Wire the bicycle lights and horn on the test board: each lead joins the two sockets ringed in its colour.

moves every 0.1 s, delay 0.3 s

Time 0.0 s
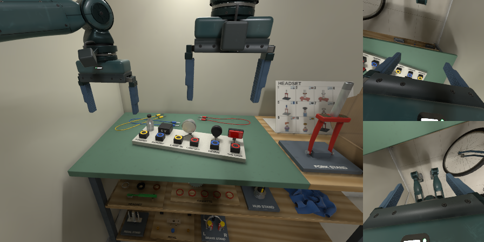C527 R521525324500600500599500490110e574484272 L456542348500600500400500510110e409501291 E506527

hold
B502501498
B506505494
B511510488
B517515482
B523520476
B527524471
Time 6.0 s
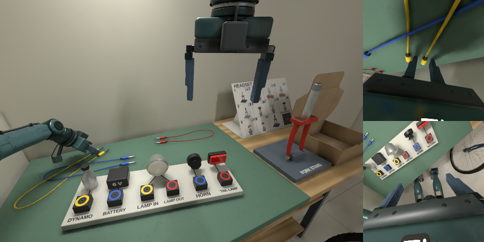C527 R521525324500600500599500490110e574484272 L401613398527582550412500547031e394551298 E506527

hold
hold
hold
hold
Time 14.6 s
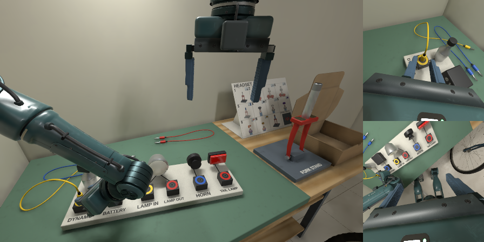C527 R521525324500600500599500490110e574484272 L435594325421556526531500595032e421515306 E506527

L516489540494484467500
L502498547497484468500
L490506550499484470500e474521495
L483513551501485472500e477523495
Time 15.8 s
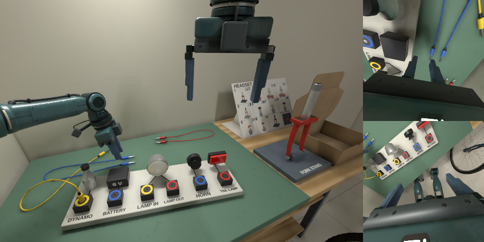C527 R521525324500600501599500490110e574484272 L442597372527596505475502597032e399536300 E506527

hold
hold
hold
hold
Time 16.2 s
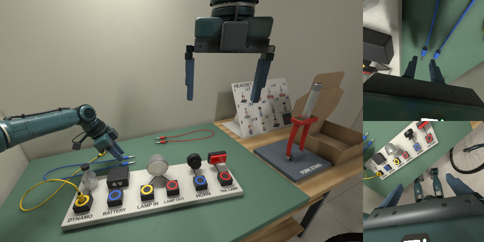C527 R521525324500600500599500490110e574484272 L441604377540591513470500595032e396543299 E506527

L501507500500501500500
L502514500
L503518500
L503518500e504505502
L502515500e503503502
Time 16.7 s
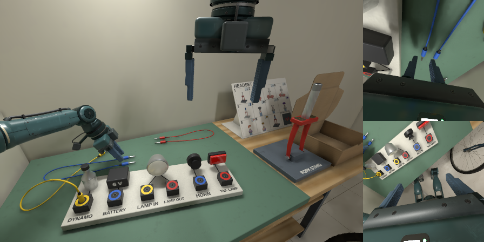C527 R521525324500600500599500490110e574484272 L441605377540591513470500595032e396543300 E506527

L501511501
L501507500
L501503500
L500501500
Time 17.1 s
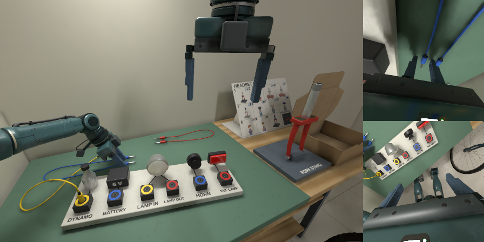C527 R521525324500600500599500490110e574484272 L442611377540591512470500595032e398546301 E506527

L500501500500500500469
hold
hold
hold
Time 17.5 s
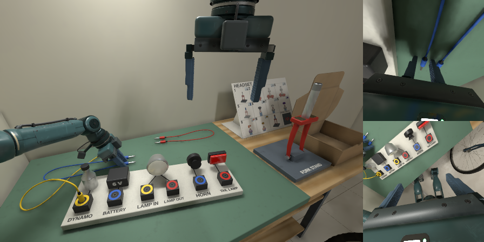C527 R521525324500600500599500490110e574484272 L442614378540591512470500596032e398546301 E506527

hold
hold
hold
L500498501
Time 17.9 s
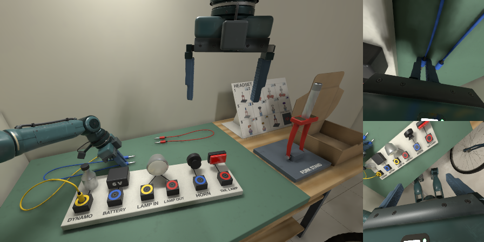C527 R521525324500600500599500490110e574484272 L442614377540591512470500596013e398546301 E506527

L500494501
L500486501
L500480500
L500478499
L500479500
L500487500
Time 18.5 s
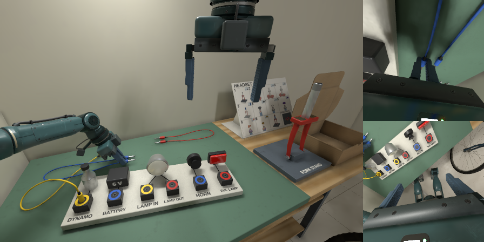C527 R521525324500600500599500490110e574484272 L442609378540591513470500595013e398545301 E506527

hold
hold
L502492499503502507500
L504483496505504515500e503477500
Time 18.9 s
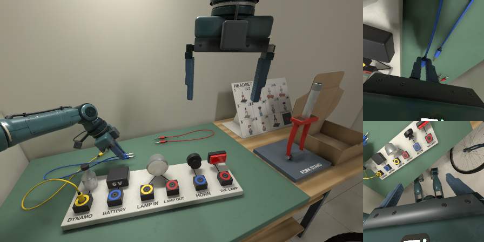C527 R521525324500600500599500490110e574484272 L442602377540591512470500596013e397542300 E506527

L506475493507506522500
L507471490507507527500
L506471487507508529500
L506472484507508530500e517466501
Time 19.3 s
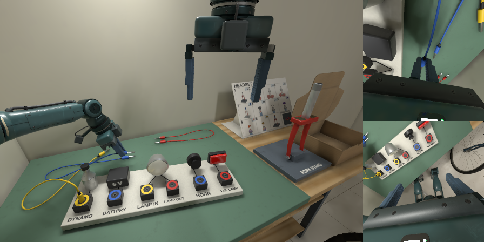C527 R521525324500600500599500490110e574484272 L443599377531594515474493596013e397538300 E506527

L506475480507509530500e520466501
L505477476505510530500
L505482473504511530500
L505486471503511530500
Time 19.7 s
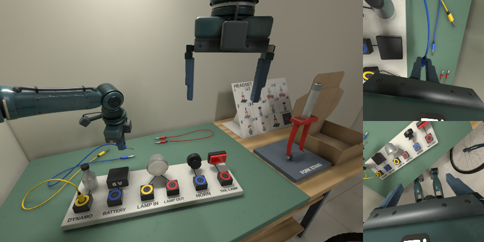C527 R521525324500600500599500490110e574484272 L446587371492597525492475596013e403523300 E506527

L505490468502512530500
L504495465501514528500e526482502
L504502463500516527500e526485502
L504508462500517525500e527492505
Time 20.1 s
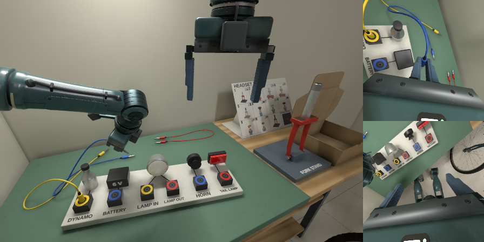C527 R521525324500600500599500490110e574484272 L448578358451579537524471593013e412512301 E506527

L503516464499518522500e527497507
L503522467498519519500e527504510
L502522474499517514500
L502518483499513508500
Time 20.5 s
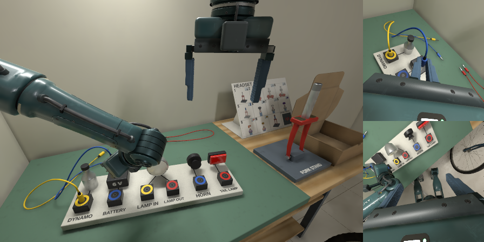C527 R521525324500600500599500490110e574484272 L450580342436555553556486582013e423506302 E506527

L501510492499507503500
hold
hold
hold
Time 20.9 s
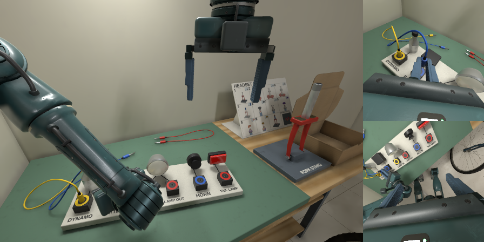C527 R521525324500600500599500490110e574484272 L451587332440544566573499568013e433508306 E506527

L499503501500500501500
L499505502
L499506502
L499506500
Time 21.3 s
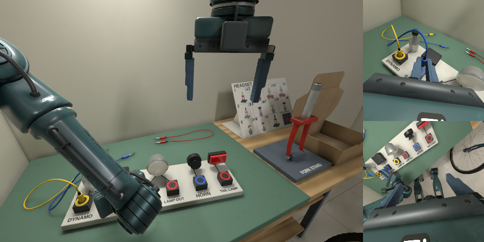C527 R521525324500600500599500490110e574484272 L451588332441545567575499567013e433509306 E506527

L500506499
L500506500
L500506500
L500506500
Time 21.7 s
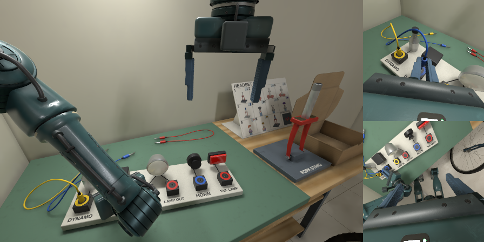C527 R521525324500600500599500490110e574484272 L450591332440544567575500567013e434511307 E506527

L501505499500500500500
L501501499
hold
hold
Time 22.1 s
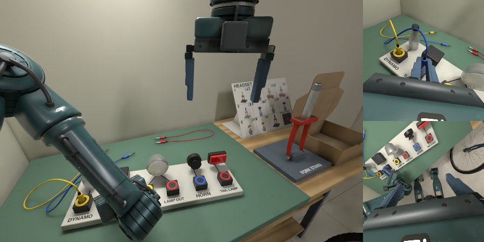C527 R521525324500600500599500490110e574484272 L450593332440543567575500567013e435513308 E506527

L501504499
L501509499
L501513499
L500515499
L500516499
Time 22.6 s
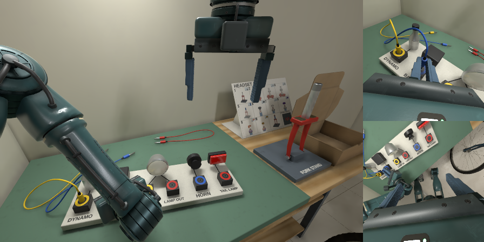C527 R521525324500600500599500490110e574484272 L450594332440543567574500567013e436514309 E506527

L500519499
L500514499
L500511499
hold
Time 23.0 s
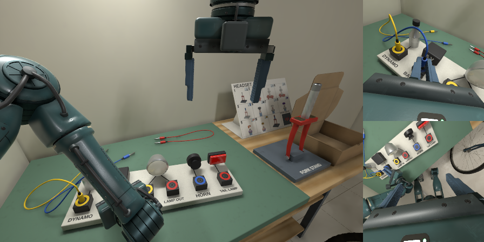C527 R521525324500600501599500490110e574484272 L450597333439541568574500567013e438518311 E506527

hold
L500506500
L500502500
L500500500
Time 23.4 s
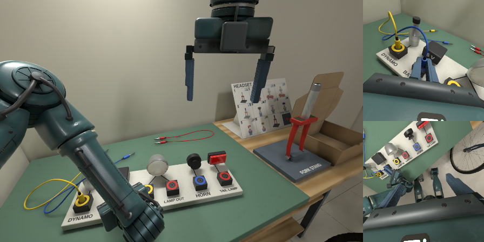C527 R521525324500600501599500490110e574484272 L450599333439540568574500567013e439519312 E506527

hold
hold
hold
L500499500
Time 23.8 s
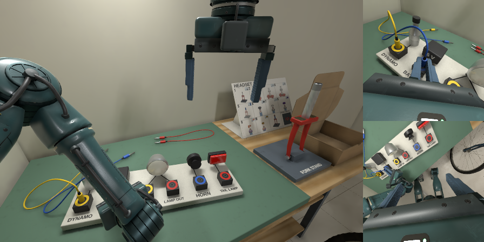C527 R521525324500600500599500490110e574484272 L450599332440542567575500567013e438518311 E506527

L500499500499500499500
hold
L500498499499500499500
hold
hold
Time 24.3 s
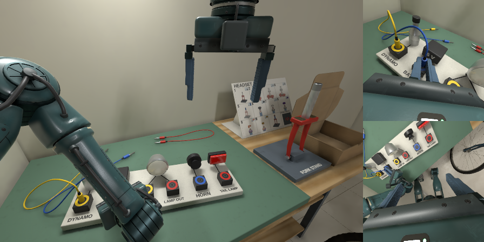C527 R521525324500600500599500490110e574484272 L450599332440543567575500567013e438518311 E506527

hold
L500499500500500500519
L500500500
L500501499500500500500
hold
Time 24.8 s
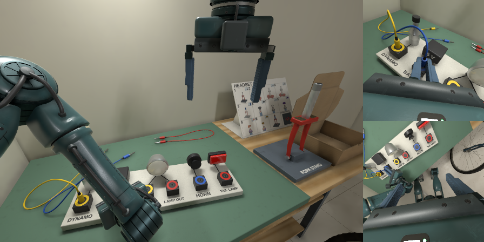C527 R521525324500600500599500490110e574484272 L450599332440544567575500566013e437517311 E506527

hold
hold
hold
hold
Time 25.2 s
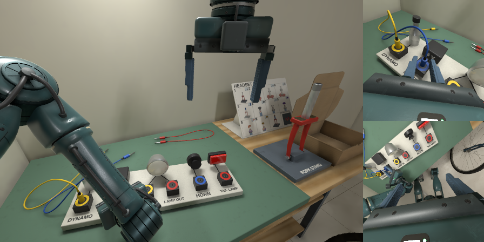C527 R521525324500600500599500490110e574484272 L450599332440544567575500566032e437518311 E506527

R515498500501499500500 L504498497
R532496499 L507494492
R547495494501499501500e537502483 L512488487
R555497489501499500500e543503477 L515483484501499499500
R559499485e545507475 L513478485504495495500
R557502484499501500500e541511476 L510476488507491490500e504480491
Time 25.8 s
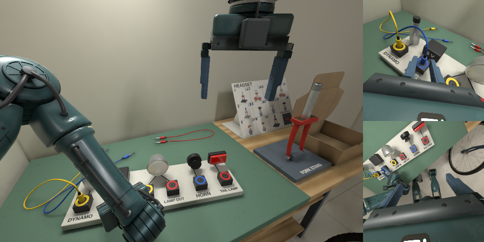C527 R530524324500600501600500491110e579484270 L452597330440544567575500566032e438517311 E506527

R544505487e531511481 L507475494508489486500e500472486
R529506491499501499500 L506475499508488484500e489476486
R514504495 L503477506508488482500
L500480513507489481500
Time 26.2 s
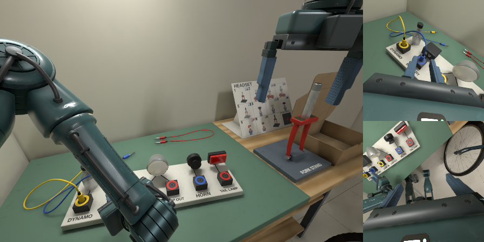C527 R554524318499600502600501491110e598487260 L458587324439545565568487572032e441512308 E506527

L498482518506489481500
L497485522505489481500
L496489527504490480500
L495493531503491479500
